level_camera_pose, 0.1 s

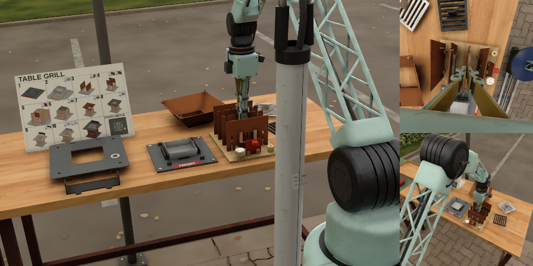R 118 736 1724, 0 100 2, 27 2 -96, 2. Camera 852, -2 42 91, 100 5 0
R530684681500600502527502404002

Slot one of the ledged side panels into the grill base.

R530681681500600502527503404000
